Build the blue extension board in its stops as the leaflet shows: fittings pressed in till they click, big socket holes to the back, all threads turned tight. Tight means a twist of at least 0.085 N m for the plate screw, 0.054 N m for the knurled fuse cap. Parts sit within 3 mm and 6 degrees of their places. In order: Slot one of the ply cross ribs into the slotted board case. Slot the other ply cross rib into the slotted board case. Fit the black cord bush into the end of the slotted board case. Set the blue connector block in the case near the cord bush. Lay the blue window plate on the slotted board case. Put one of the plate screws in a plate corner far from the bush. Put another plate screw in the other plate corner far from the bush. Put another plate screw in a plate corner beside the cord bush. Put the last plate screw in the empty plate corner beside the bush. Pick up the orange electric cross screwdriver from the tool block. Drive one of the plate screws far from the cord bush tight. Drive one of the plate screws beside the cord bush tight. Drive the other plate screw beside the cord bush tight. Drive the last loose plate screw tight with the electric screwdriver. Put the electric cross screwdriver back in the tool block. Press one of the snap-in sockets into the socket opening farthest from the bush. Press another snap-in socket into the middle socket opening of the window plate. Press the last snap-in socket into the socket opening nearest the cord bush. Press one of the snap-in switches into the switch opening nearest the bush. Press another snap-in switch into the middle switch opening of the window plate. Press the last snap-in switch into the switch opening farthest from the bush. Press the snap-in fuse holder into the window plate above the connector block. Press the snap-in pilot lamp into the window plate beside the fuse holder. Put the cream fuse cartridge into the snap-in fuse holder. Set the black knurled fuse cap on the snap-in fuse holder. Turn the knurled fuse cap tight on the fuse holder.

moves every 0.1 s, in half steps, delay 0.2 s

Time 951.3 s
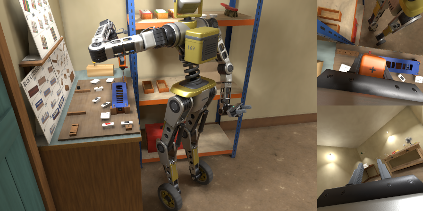C528 R632677576543451424422522441040e608636641 L443612618538592503508500400042e424580546

L500498500500498500500
L500498500500492500500
L500496500500486500500
L500490500500488500500
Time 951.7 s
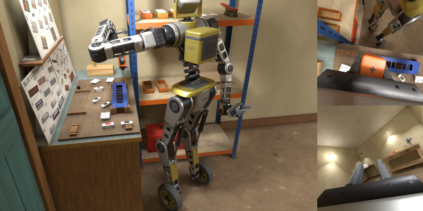C528 R632677576543451424422522441040e608636641 L443612618538592503509500400042e424580546

L500486500
L500488500
hold
hold
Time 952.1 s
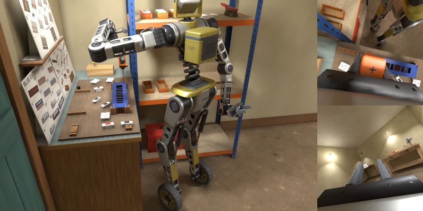C528 R632677576543451424422522441040e608636641 L443611618538592506516500401042e424580545

hold
L502486486
L504476466
L511480432500502500500
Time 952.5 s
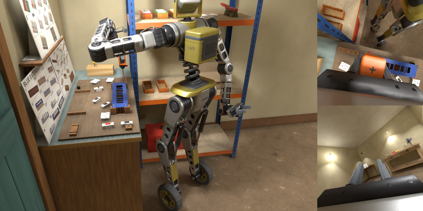C528 R632677576543451424422522441040e608636641 L443610617538592506516500401042e424579545

L515492404500504500500
L518496390500504500500
L518496390500504500500
L518496390500506500500
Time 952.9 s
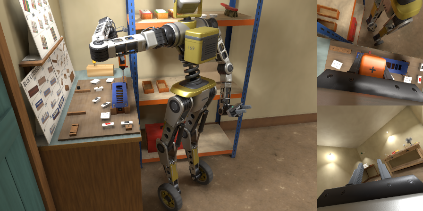C528 R632677576543451424422522441040e608636641 L446607601537593506515500401042e429575531

L518494390
L518494388498504499500e614438416
L518496388498504499500e620452433
L516496390500504500500e621466448
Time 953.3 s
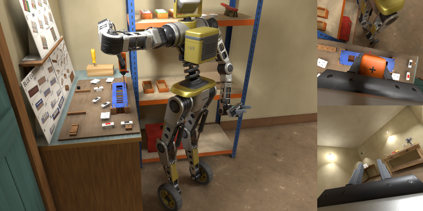C528 R632677576543451424422522441040e608636641 L450606577538593505512501401042e449560508

L516496390500504500500
L516496390498504499500
L516498396498504499500
L511508419
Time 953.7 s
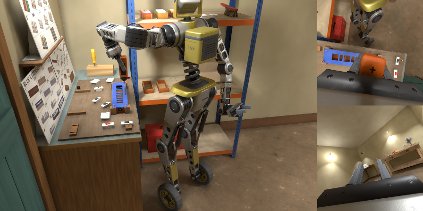C528 R632677576543451424422522441040e608636641 L454606554538593504509501400042e475552496

L505516449498502499500
L501514475
hold
hold
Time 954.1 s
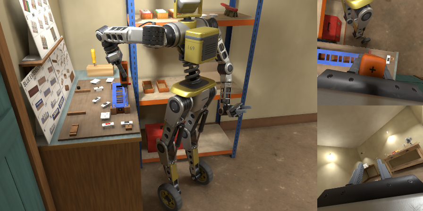C528 R632677576543451424422522441040e608636641 L456608539538592503507501400042e492550494

hold
L498502499
L496506501
L497508501e494510498
L500510500
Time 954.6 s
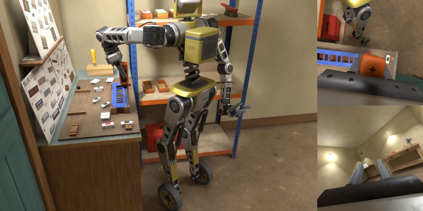C528 R632677576543451424422522441040e608636641 L456609538538592503507500400042e493550494

L500510500
L500514500
L500516500
hold
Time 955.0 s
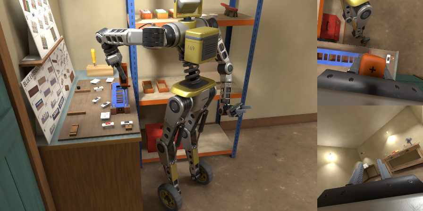C528 R632677576543451424422522441040e608636641 L456610539538593503507500400042e492552494

hold
L501516498
L500518500
hold
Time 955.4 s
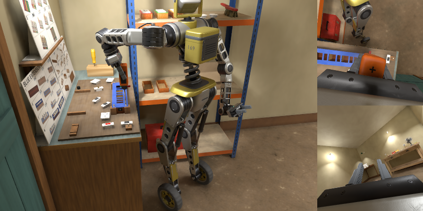C528 R632677576543451424422522441040e608636641 L456610539538592503507500400042e492552494

hold
hold
L503516499
L503516499
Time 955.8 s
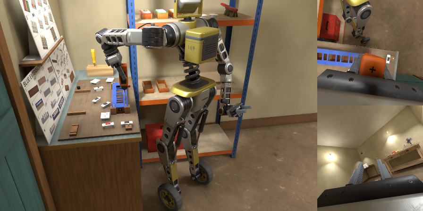C528 R632677576543451424422522441040e608636641 L456611539538592502507500400042e491552494

hold
L500516500
L500516500
hold
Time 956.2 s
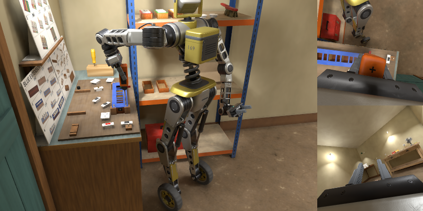C528 R632677576543451424422522441040e608636641 L456611539538593503507500400042e492552494

hold
L500516500
hold
hold
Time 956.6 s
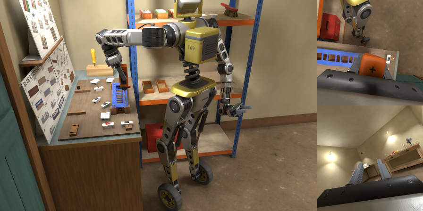C528 R632677576543451424422522441040e608636641 L456611539538592503507500400042e492552494

hold
L503514499
L503514499
hold
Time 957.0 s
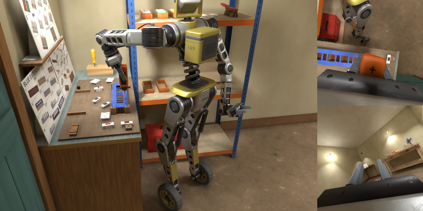C528 R632677576543451424422522441040e608636641 L456612539538592503507500400042e491552494

L500514500
L500514500
L500512500500502500500
hold
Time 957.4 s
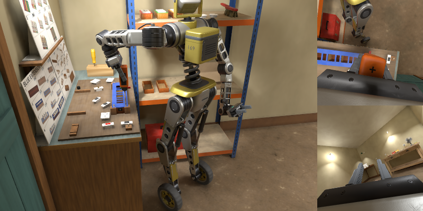C528 R632677576543451424422522441040e608636641 L456612539538593503507500400042e492552494

L501514498
hold
L501516498
hold
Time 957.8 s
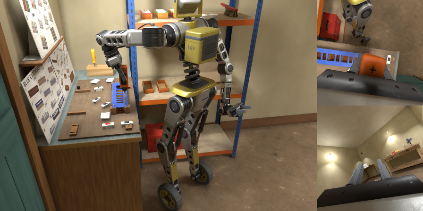C528 R632677576543451424422522441040e608636641 L456612539538593503508500400042e492552494

hold
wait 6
L500508500
L500500500
L500498500500502500500
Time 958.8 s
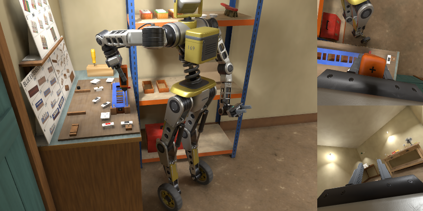C528 R632677576543451424422522441040e608636641 L456612539538593503508500400042e492552494

L500498500500498500500
L500498500500490500500
L500496500500486500500
L500490500500488500500
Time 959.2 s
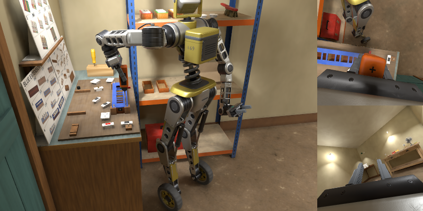C528 R632677576543451424422522441040e608636641 L456612539538592503509500400042e492551494

L499484502
hold
L500496500
hold
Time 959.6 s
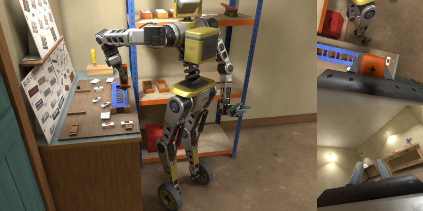C528 R632677576543451424422522441040e608636641 L456611539537593506516500401042e494551494

hold
L490486499
L474474496500504500500
L448476492500510500500e451504503
L428486488500514500500e434496509
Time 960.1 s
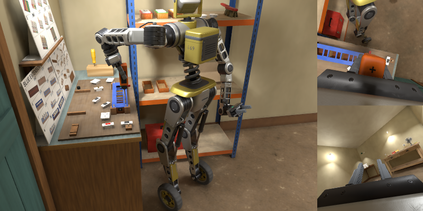C528 R632677576543451424422522441040e608636641 L455609539537593506516500401042e493550494

L438504491500512500500e446484512
L462516494500508500500e465486510
L484512497e484498503
hold
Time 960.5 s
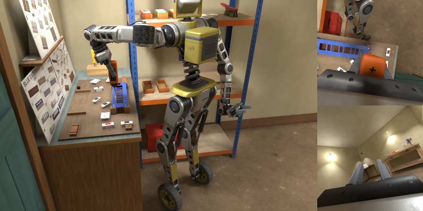C528 R632677576543451424422522441040e608636641 L442607537538592503508500400042e482549495

hold
hold
hold
L503502499
